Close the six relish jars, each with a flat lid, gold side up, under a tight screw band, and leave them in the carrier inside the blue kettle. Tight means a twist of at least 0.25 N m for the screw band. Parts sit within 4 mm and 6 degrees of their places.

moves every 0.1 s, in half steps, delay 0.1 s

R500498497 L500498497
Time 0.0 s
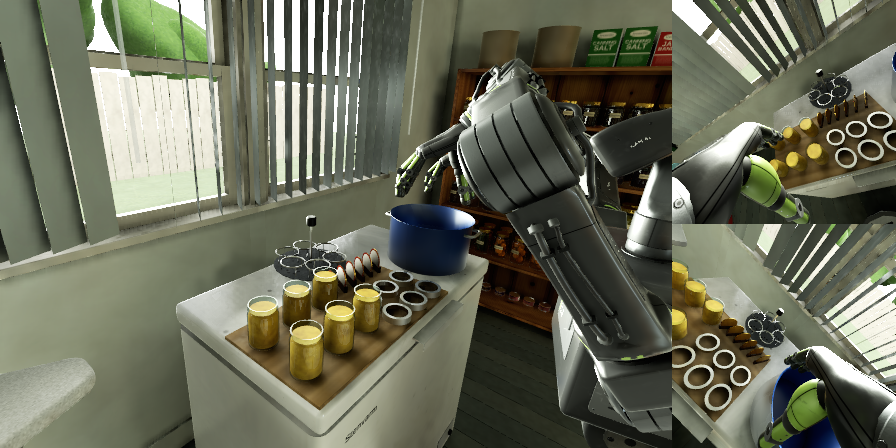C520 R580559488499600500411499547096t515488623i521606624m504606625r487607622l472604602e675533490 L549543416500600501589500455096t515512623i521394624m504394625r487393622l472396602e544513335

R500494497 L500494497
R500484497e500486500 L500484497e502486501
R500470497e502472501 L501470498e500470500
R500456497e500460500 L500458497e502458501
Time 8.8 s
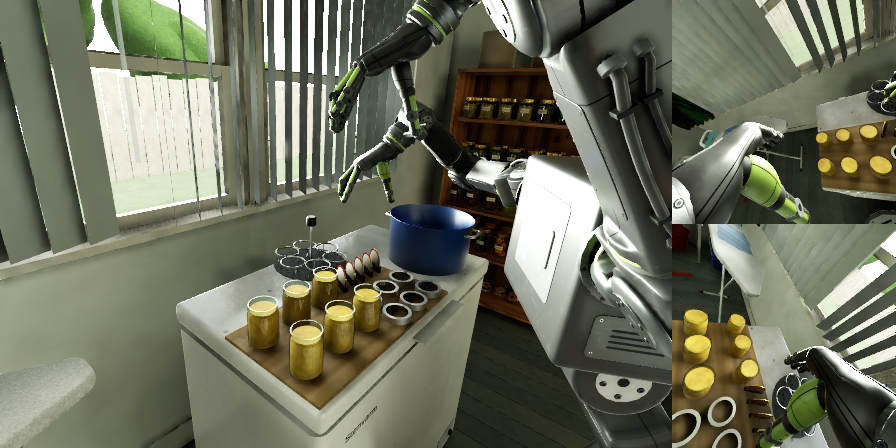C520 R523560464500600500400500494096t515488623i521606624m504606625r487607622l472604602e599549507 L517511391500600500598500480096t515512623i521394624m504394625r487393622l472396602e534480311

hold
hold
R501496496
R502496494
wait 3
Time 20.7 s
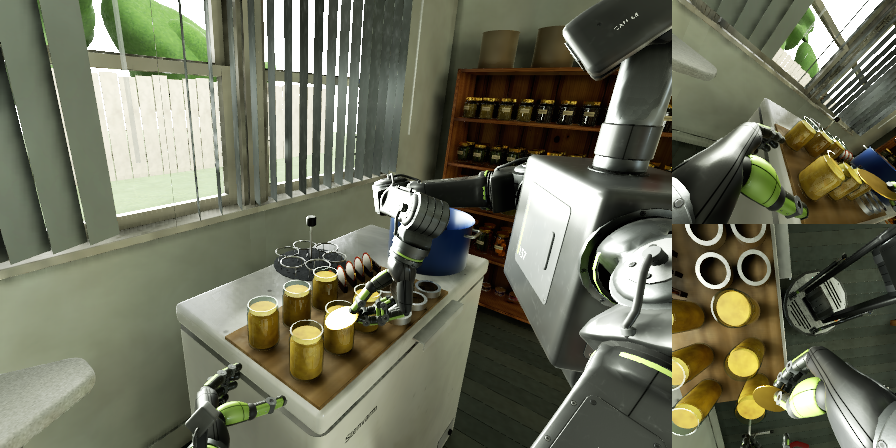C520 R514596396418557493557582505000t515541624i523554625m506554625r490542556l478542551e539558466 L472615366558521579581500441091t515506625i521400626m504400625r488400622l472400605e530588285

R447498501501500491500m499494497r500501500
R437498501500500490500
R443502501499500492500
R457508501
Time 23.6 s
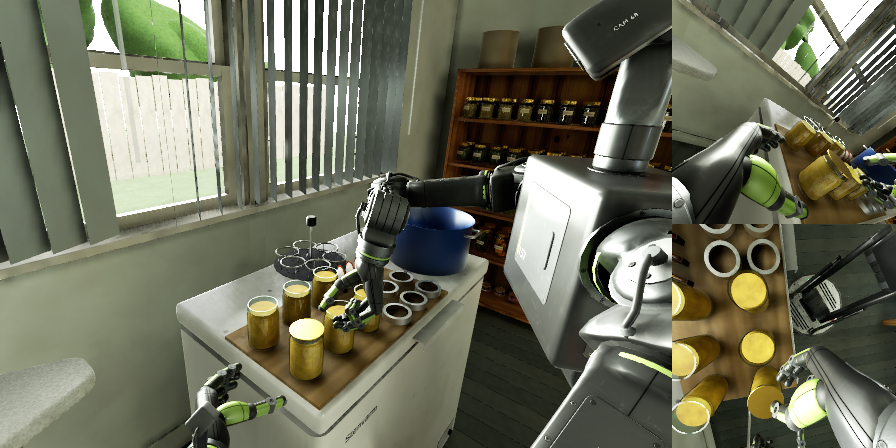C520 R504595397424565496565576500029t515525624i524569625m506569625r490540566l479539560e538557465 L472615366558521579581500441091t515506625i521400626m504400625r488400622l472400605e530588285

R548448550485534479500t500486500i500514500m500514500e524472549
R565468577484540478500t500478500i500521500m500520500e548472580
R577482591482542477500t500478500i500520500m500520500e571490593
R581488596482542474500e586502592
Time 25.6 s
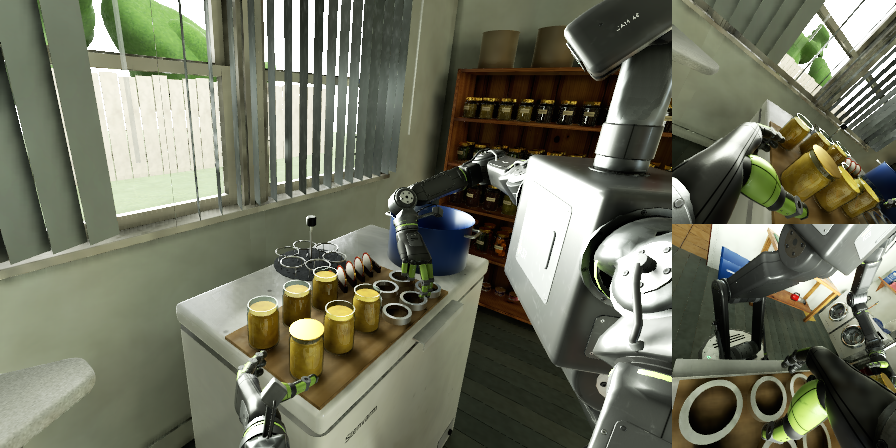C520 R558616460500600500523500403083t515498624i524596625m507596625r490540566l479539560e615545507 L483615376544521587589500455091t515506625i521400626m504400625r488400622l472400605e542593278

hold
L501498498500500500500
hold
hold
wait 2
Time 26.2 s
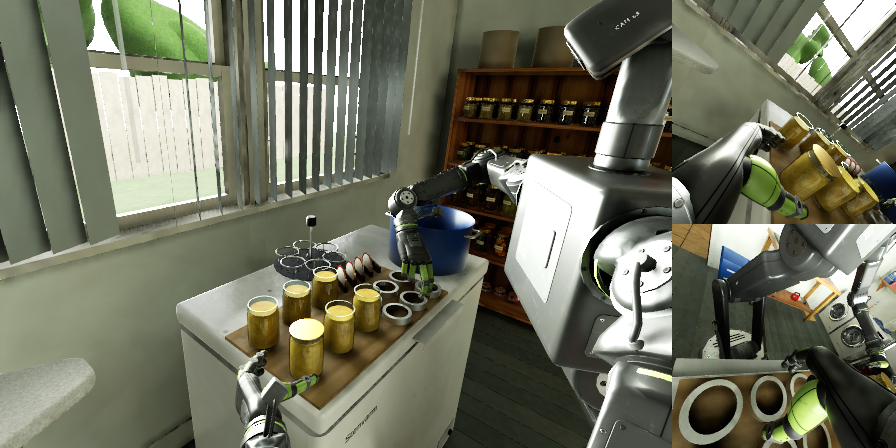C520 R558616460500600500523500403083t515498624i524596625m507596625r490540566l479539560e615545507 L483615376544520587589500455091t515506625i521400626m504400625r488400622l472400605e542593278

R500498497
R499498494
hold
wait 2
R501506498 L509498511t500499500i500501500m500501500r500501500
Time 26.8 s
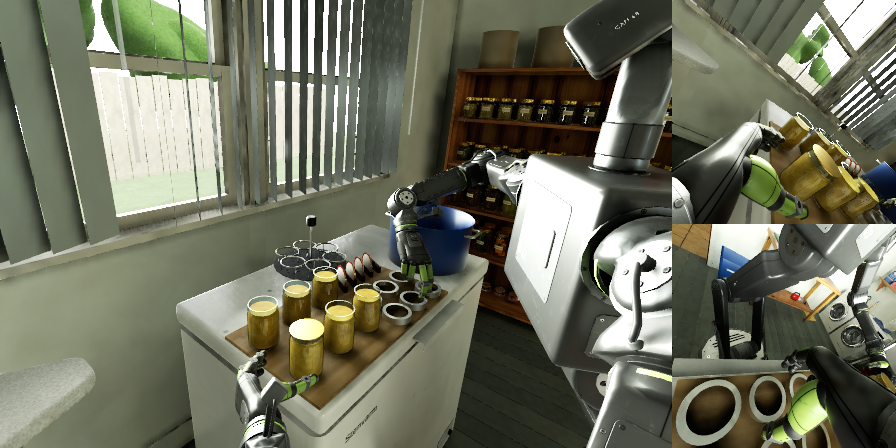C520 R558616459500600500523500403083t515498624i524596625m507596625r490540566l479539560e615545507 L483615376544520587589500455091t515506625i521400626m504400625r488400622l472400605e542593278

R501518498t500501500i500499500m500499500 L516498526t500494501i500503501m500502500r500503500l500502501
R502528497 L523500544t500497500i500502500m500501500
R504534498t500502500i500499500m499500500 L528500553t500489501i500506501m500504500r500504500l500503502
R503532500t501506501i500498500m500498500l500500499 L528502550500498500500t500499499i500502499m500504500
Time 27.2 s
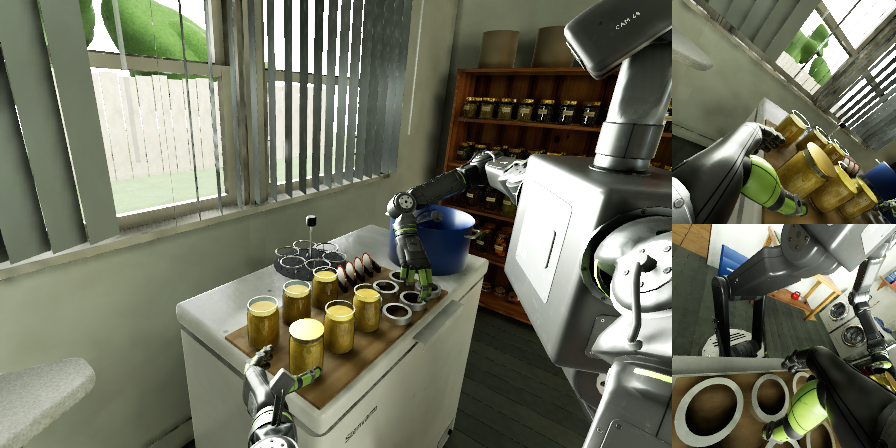C520 R558621459500600500523500403082t515498624i524595625m506596625r490540566l479539560e613547507 L486615384544520587589500455085t515502625i521403626m504401625r488402622l472402606e541595281

R501524498t500503500i500497500m500497500l500501500 L523504539t500498500i500501500m500502500r500503500l501503501
R500516497500500500500t500506501l500500499 L516506526t500489500i500506500m500505500r500502500
R501512498t500503500i500496500m500496500l500500501 L511502518t500495500i500507500m500508500r500508500l500504502
Rt500504500i500490500m500489500 L509500509t500492499i500510499m500512500r500512500l499513501
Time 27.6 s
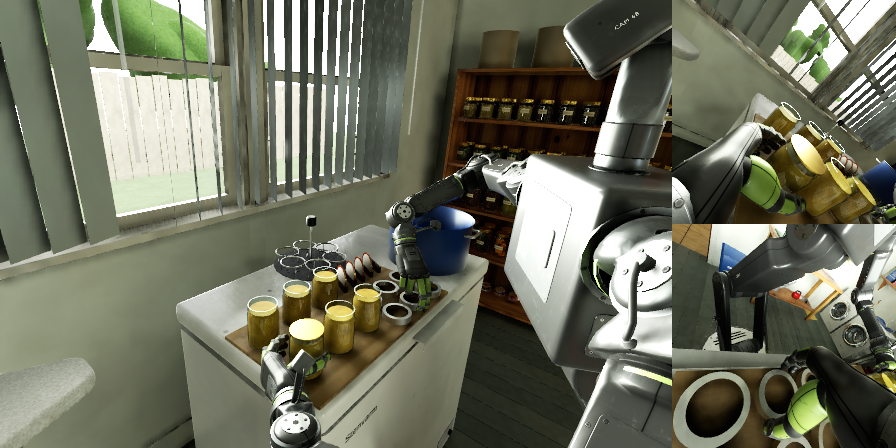C520 R558626459500600500523500403074t515503625i524592625m506593625r490540566l479539559e612549507 L490616392543520588590500456072t515494625i521408626m504406625r488406622l473408608e541597284

R502500497i500495500 Lt500507499i500509499m500512500r500512500
Rt500498500i500501500m500495500 Li500505500m500512500r500512500l500511500
R501498498t500510500i500498500m500499499l500500499 L501498498t500491500i500503500m500501500r500501500l500497500
Rt501525499i499490500m500493499r500500497l501500497 Lt501473498i500508500m500502499r500503500
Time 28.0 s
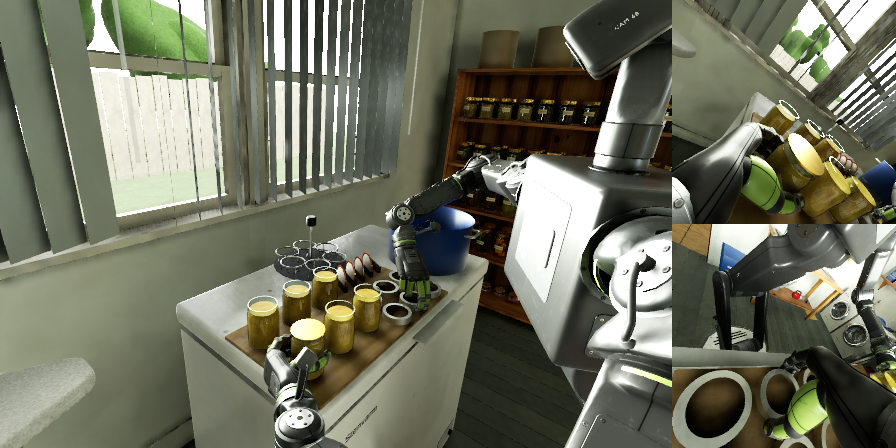C520 R558627459500600500523500403070t515502624i524588625m506586626r490540566l479539560e612549507 L491617393543520588590500456066t515499624i521417625m504419626r488419622l472421609e541597284

Rt502538495i499482499m500486497 Lt502460494i500515498m500504498
R501496498t502537494i499481499m500483497r500500497 Li500516498m500509498r500507499
R500482497t503537493i499479498m500481496r500500497l501500497 Lt501463493i499520497m500513498l500504500
R498462496500496500500t503536493m499480496
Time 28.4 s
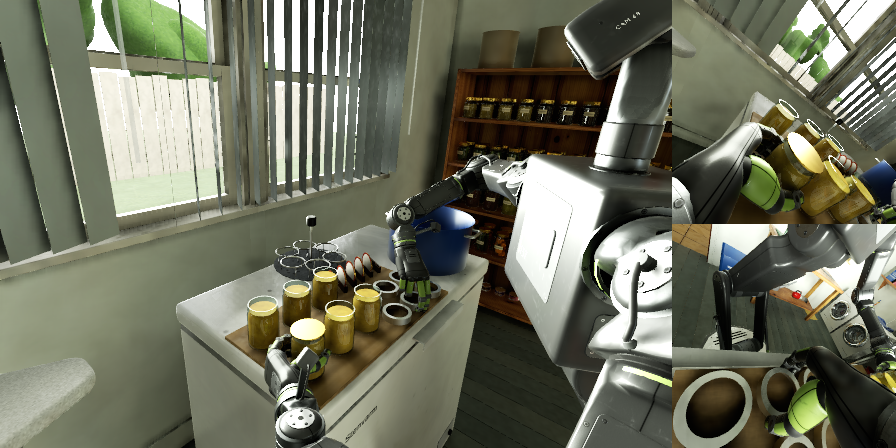C520 R558626459500600500523500403065t515507625i524587625m507587625r490540563l479539557e612549507 L491617393543521588590500456061t516492625i521417625m504416625r487417622l472416610e541597284

R491434489500488500500r500500497
R482408480500480500500r500500497l500500498
R474394471500472500500t503535494i498481498m500482497l500500498
R465394463501464498500t503532495i498482499m500484497r500501497l500501498
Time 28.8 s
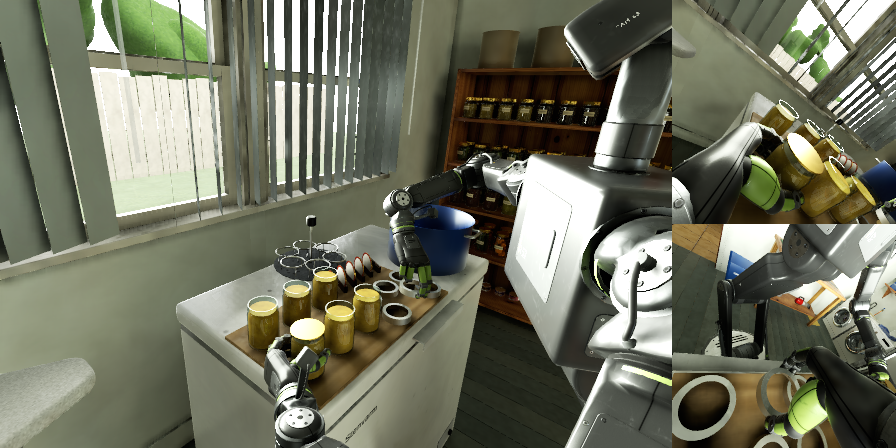C520 R556613457500600500531500405065t515507625i524587625m506587625r490540560l479539555e610548507 L491616393543521588590500456061t516493625i520418625m504417625r487418621l472420610e541597284

R454412452501462498500t503530496i498484499m500485498l500501498
R440438439500462500500t502527497i499485499m500486498e372526479
R427468427500462500500t502526497i499486499m500487498r500501499l500501499e355528462
R417488417501462498500t502527497i499485499
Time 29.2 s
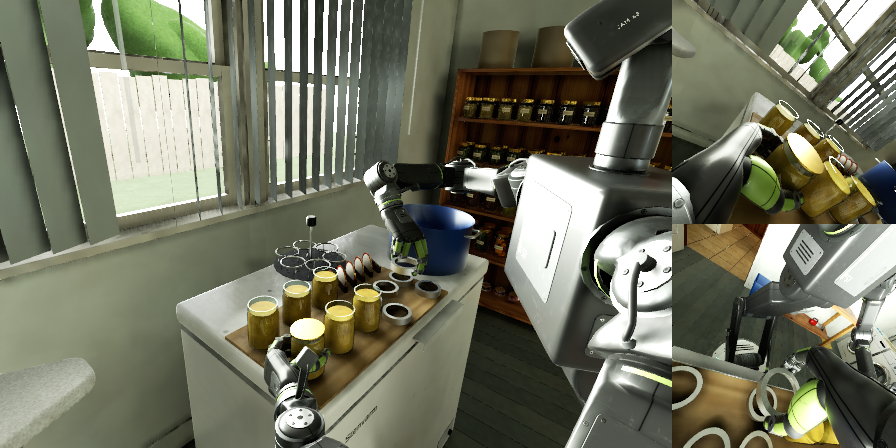C520 R543594446500600500559500419065t515507625i524587625m506587625r490541557l479540552e582555502 L491616393543520588590500456061t516493625i520418625m504417625r487418621l472420610e541597284

R413496412500462500500t502529496m500486498r499501499l500501499 Lt500462492
R413498412500462500500t502530496i498484499m500485498r499501499l500501499
R416498412500462503500t502531496e376490405
R414498411500462503500i499483499r500502499e388460402
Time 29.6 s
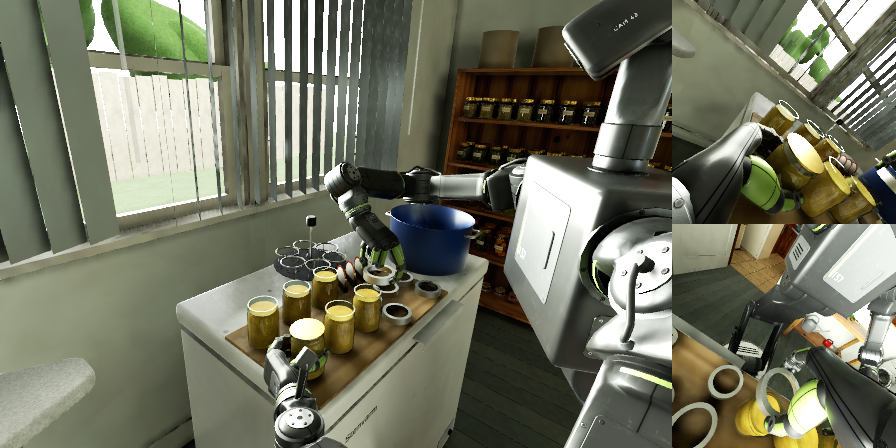C520 R524594427501600500580499440065t515507625i524587625m506587625r490542556l478541551e553558484 L491616393543520588590500456061t516493625i520418625m504417625r487418621l472420610e541597284

R413498412499462502500e400438396
R413500415499464502500e409438380 Lt499463492m501512498
R414500418500464503500e426446367
R417500420500464503500e441454353
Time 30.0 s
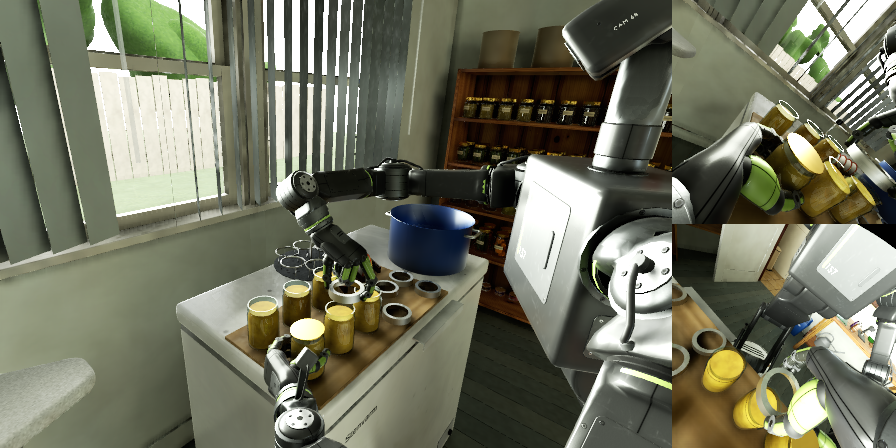C520 R507594410501600500592499461065t515507625i524587625m507587625r490543556l478542551e537548465 L491616393543520588590500456061t516493624i520418625m504417625r487418621l472420610e541597284

R429502431500470503500e462474359
R446504448499476504500
R471506472498486503500
R491508491
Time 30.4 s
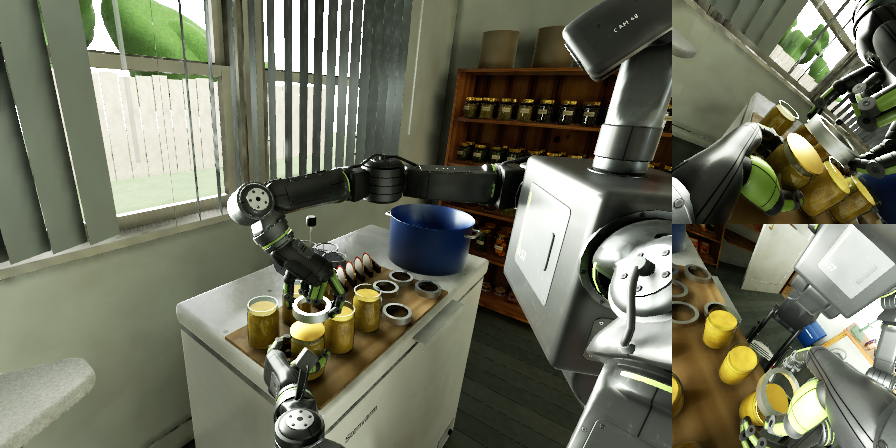C520 R491595394501600500599499485065t515507625i524587625m507587625r490543556l478542551e527543432 L491616392543520588590500456061t516493624i521418625m504417625r487417621l472420610e541597284

R499506504 L502500501
hold
hold
hold
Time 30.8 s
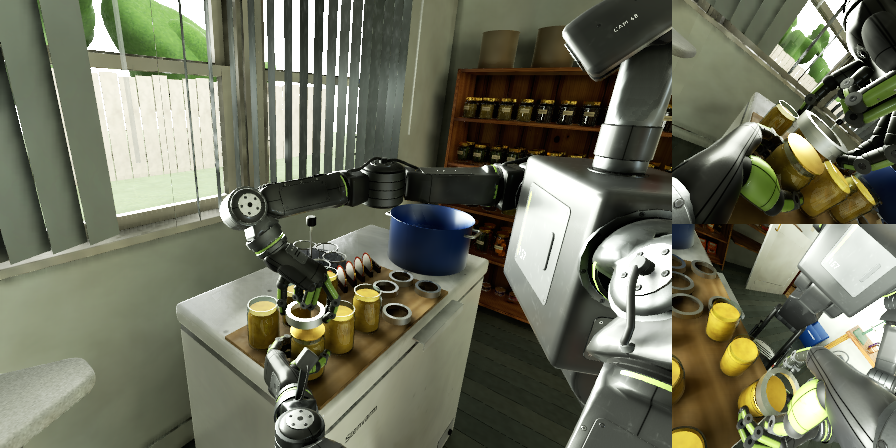C520 R490596394500600500599500485065t515507625i524587625m507587625r490543556l478542551e527543432 L491617393543520588590500456061t515493624i521418625m504417625r487417621l472420610e541597284

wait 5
R505498504
hold
hold
hold
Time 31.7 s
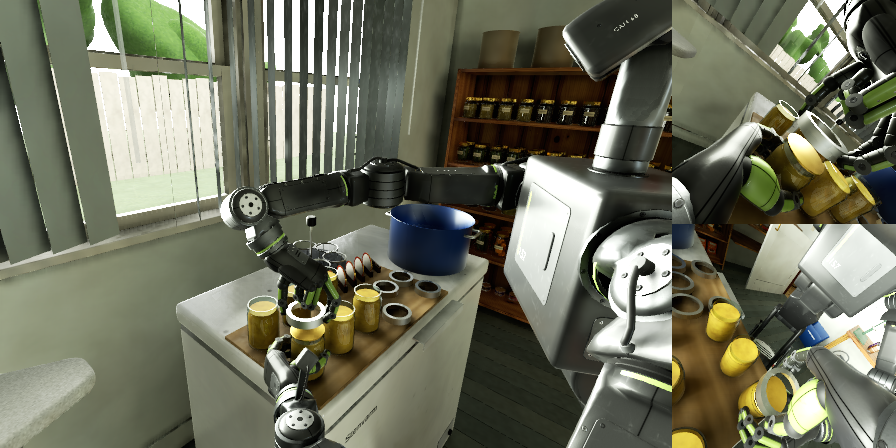C520 R490596394500600500599500485065t515507625i524587625m507587625r490543556l478542551e527543432 L491617393543520588590500456061t515493624i521418625m504417625r487417621l472420610e541597284

R506504502
R510516500
R510526500
R506530502
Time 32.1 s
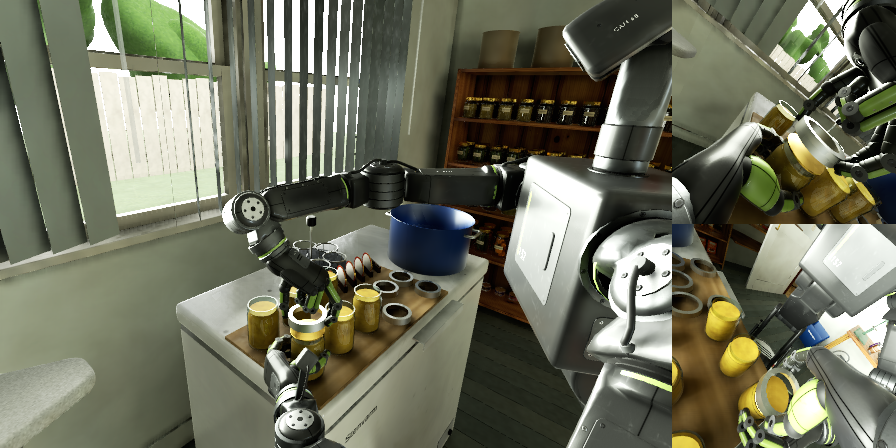C520 R491598394500600500599500485065t515507625i524587625m507587625r490543556l478542551e527544433 L491617393543520588590500456061t515493624i521418625m504417625r487417621l472420610e541597284

R503528502
R504524501
R503516500502516501500
R502502504502552501500
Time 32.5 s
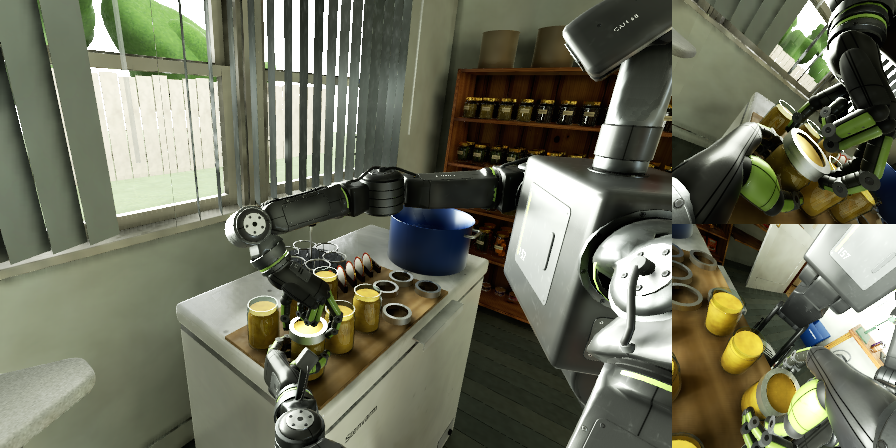C520 R492604393500600500598500481065t514506625i524586625m506586625r490543556l478542551e528548434 L491617392543520588590500456061t515493624i521418625m504417625r487417621l472420610e541597284

R501500506500582500500t504533495i498483499m500484497
R501500506500592500500
R501500506499592502500
R503500507499592502500t505533495
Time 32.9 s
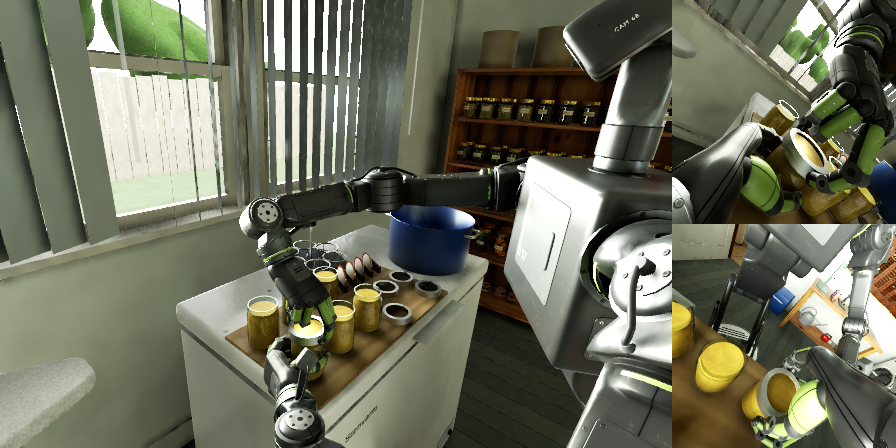C520 R491604393500600501574500432065t514507625i524587625m507587625r490543556l478542551e530551447 L491617393543520588590500456061t515493624i521418625m504417625r487417621l472420610e541597284

R503500507500594500500
R503502507500594500500
R503502507500594500500t505531495
R503502507500592500500
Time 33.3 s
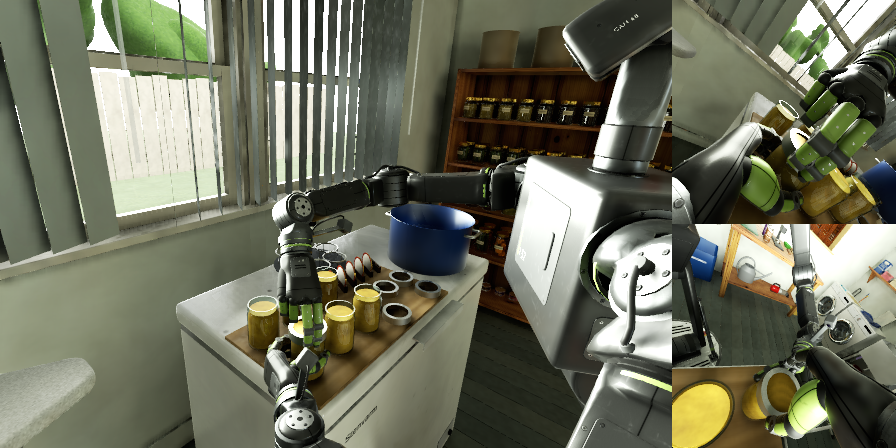C520 R491605394500600501513501401065t514507625i524587625m507587625r490543556l478542551e538553466 L491617393543520588590500456061t515493624i521418625m504417625r487417621l472420610e541597284

R504502505502592501500
R505500506500586500500t503528496m500484497
R505502506500576500500t503527497i498483499m500485498
R506502505500572500500t503526497
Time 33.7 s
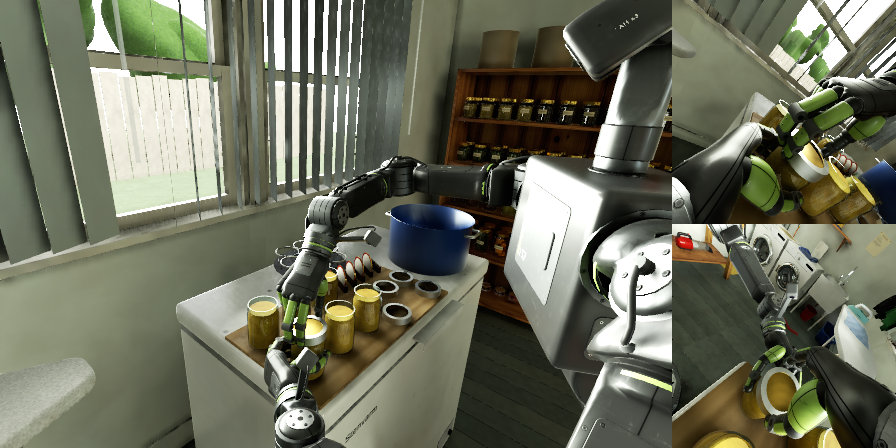C520 R491605394500600500450500413065t516508625i524588625m507588625r490543556l478542551e544548477 L491617393543520588590500456061t515493624i521418625m504417625r487417621l472420610e541597284

R506504505501574498500t502523498i498485499m500486498
R506504505501582498500
R505504504503590500500i498484499
R505504504503594500500t501525497i498483499m500485498
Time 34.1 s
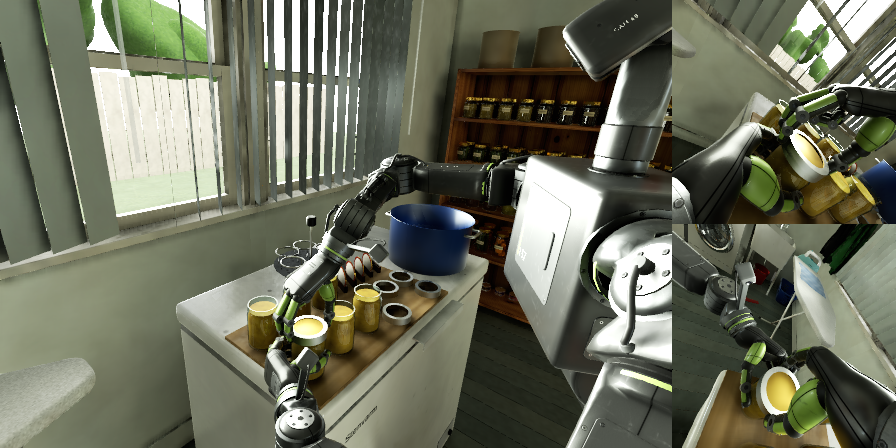C520 R491605394500600500407500463065t517508625i524588625m507588625r490543556l478542551e543548475 L491617393543520588590500456061t515493624i521418625m504417625r487417621l472420610e541597284

R505504504501594498500t501530495i498481498m499483497
R505504504501594498500t500532495i498480499m499482497
R505504504503594500500
R503504502503594500500t499528496i498484499m500485498
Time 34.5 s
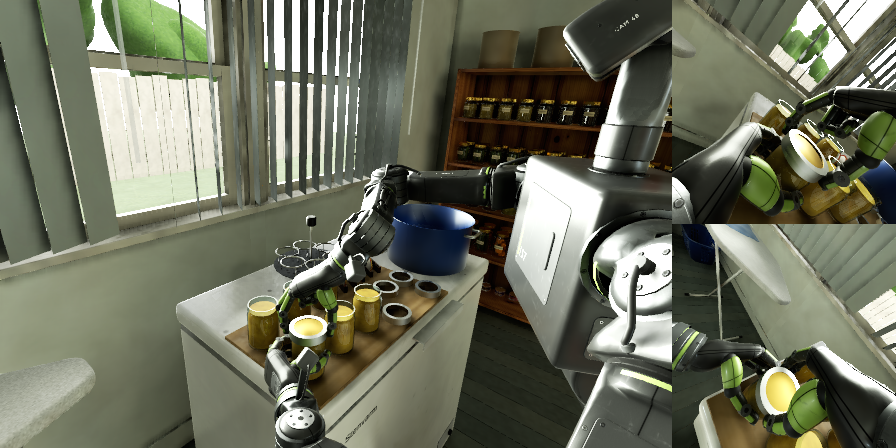C520 R492605394500600499405500531065t517507625i524587625m506586625r490543556l478542551e535553461 L491617393543520588590500456061t515493624i521418625m504417625r487417621l472420610e541597284

R503504502501594498500t499522498i498487500m500489499
R505504504501594498500t498516499i499490500m500492499
R505504504502592497500t498514500i499492500m500494500
R505504504502592497500t498512500i499493500m500495500
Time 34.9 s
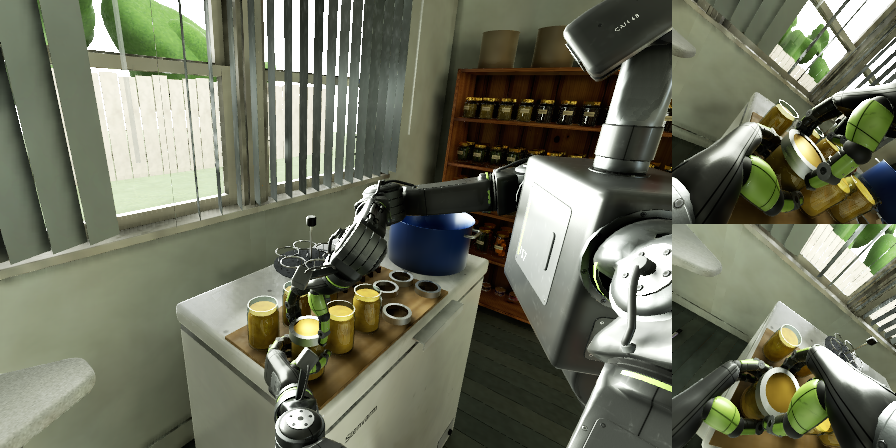C520 R492605394500600499447501585066t517506625i524587625m506586625r490543556l478542551e530557444 L491617393544520588590500455061t515493624i521418625m504417625r487417621l472420610e541597284

R505502504503592500500
R505502504501594498500t499516499i499493500m500494499
R505500504501574498500t499519499i499491500m500493499
R505500504501536498500t500520499
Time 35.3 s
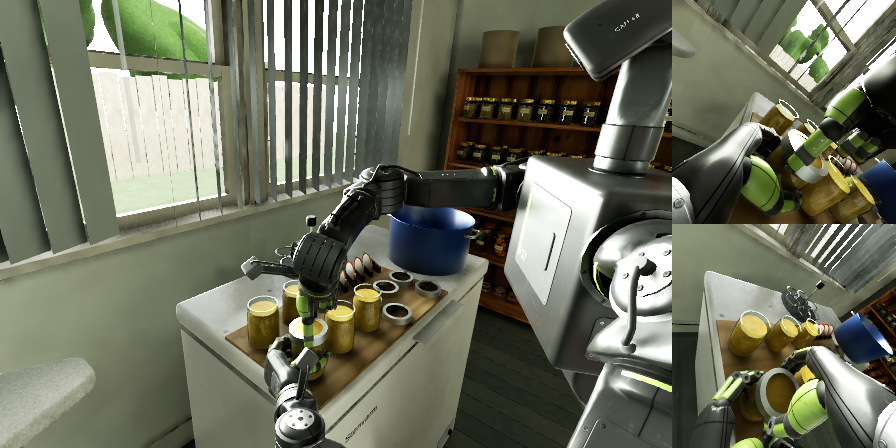C520 R492605394500600500507500600066t515505624i524586625m507586625r490543556l478542551e527546432 L491617393544520588590500455061t515493624i521418625m504417625r487417621l472420610e541597284

Rt500519499
Rt500518499i499492499
hold
R503498502t500509500i499496500m500497500e499488494
R500496500t500501500i500500501m500501500
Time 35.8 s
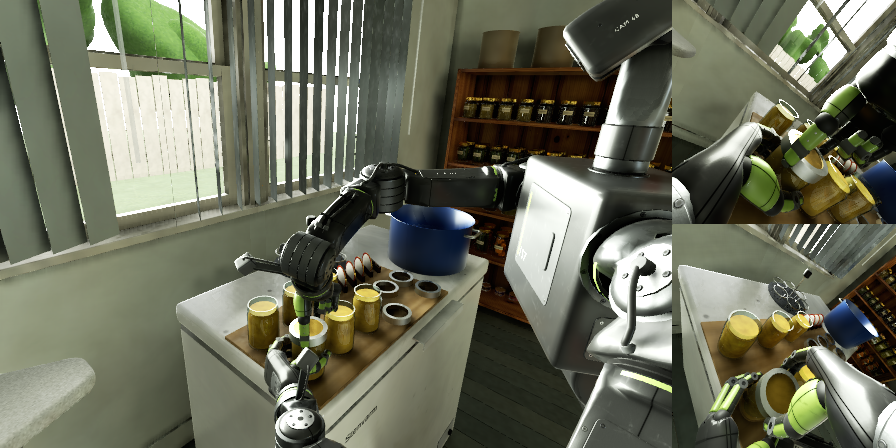C520 R492605394500600500511500599066t515505624i524586625m507585625r490543556l478542551e527544431 L491617393544520588590500455061t515493624i521418625m504417625r487417621l472420610e541597284

R500494500t500498500i500503500m500502500 Lm500511499r501507500
Rt500496500i500504500m500504500
R502496501499498502500t500492500i500510500m500510500r500499502l500499501
R502498501499492502500t500492500i500508500r500496504l501498505
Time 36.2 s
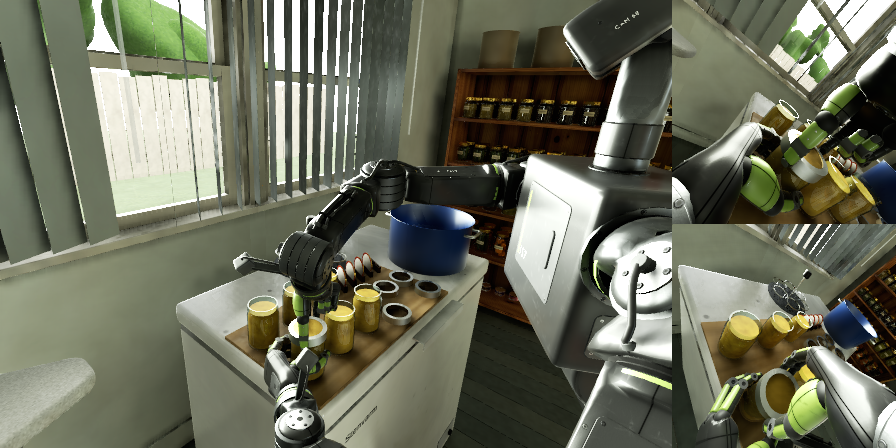C520 R492605394501600500511500599071t515502624i524588625m507588625r490543556l478542551e527543431 L491617393543520588590500456061t515493624i521418625m504417625r488417622l472420610e541597284

R502498501500470500500t500497500m500506500r500499505l500499504
R502496501500438500500r500497505l501498504
R503496502500414500500r500500506l500499504e504488550
R503498502500404500500l501499504
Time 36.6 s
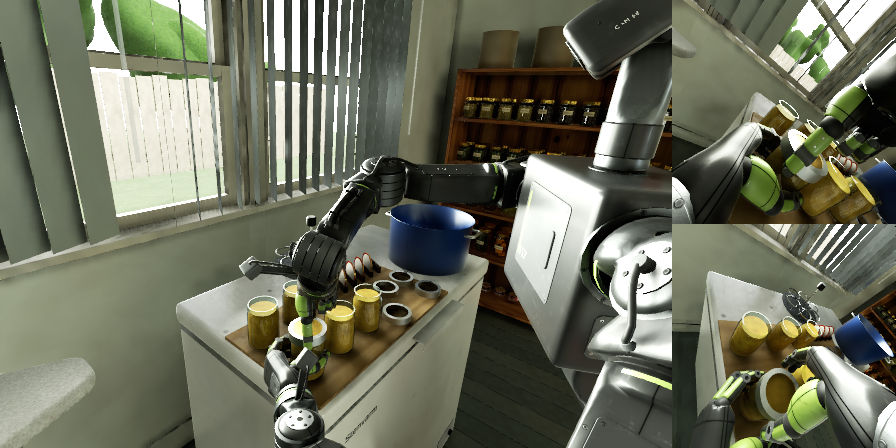C520 R491604394500600500478500598085t515497624i524596625m507596625r490540561l478539555e528541438 L491616392543520588590500456061t515493624i521418625m504417625r488417622l472420610e541597284

R503498502500400500500l500501503
R502496501499396502500r500500502l501500502
R503498502500396500500e526474583
R503498502500398500500
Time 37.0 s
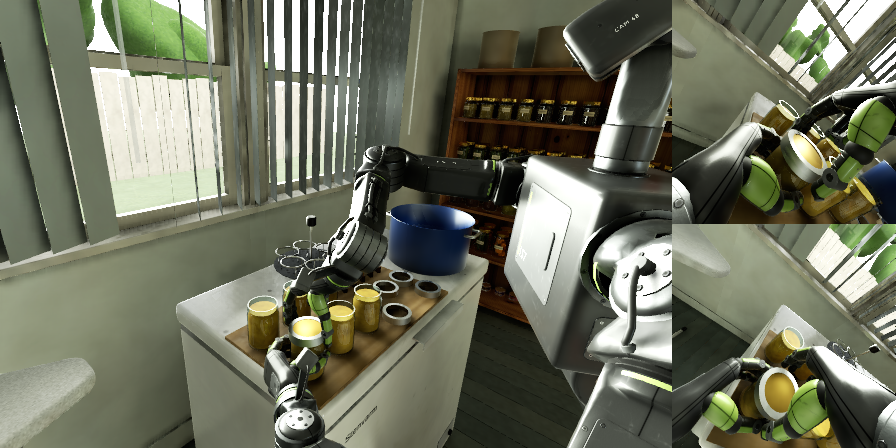C520 R491605394500600500416500554084t515497624i524596625m507596625r490540566l479539559e532536454 L491617392543521588590500456061t515493624i521418625m504417625r488417622l472420610e541597284

R502498501498398499500e538482584
R502500501498398499500
R502498501497402500500e539486565
R502498501497408500500
